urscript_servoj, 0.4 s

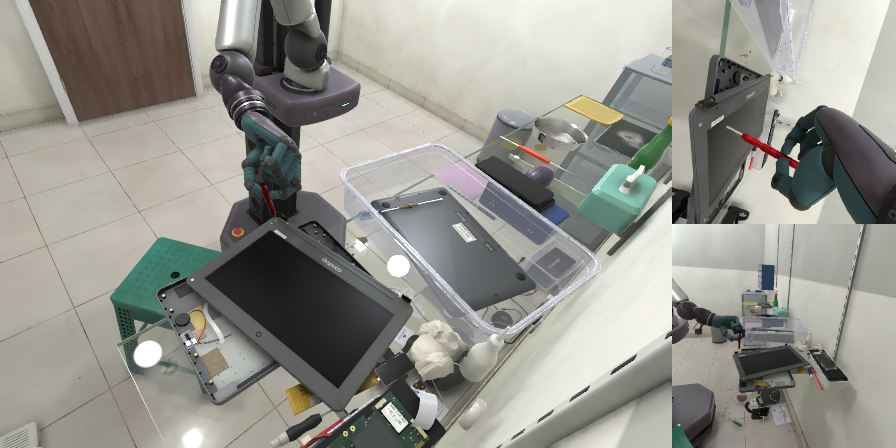R joints 78 31 28 102 -83 -32 -19, 503 -422 115, 55 -67 -50, 80 60 6, 0, tips 18 36 107, 19 55 108, 6 45 63, -10 43 56, -22 42 51. Torso joints 582. Camera 878 -664 503, -48 53 -70, 65 75 12
servoj([1.3536, 0.5377, 0.4875, 1.7864, -1.4435, -0.5551, -0.3322])
rq_move(255)
set_thumb([0.018, 0.036, 0.107])
set_index([0.019, 0.055, 0.108])
set_middle([0.006, 0.045, 0.063])
set_ring([-0.010, 0.043, 0.056])
set_little([-0.022, 0.042, 0.051])
set_torso([0.582])

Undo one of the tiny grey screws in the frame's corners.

servoj([1.3049, 0.5276, 0.4940, 1.8033, -1.0753, -0.4143, -0.3148])
set_thumb([0.019, 0.041, 0.105])
set_index([0.020, 0.049, 0.104])
set_ring([-0.011, 0.044, 0.056])
set_little([-0.022, 0.042, 0.052])
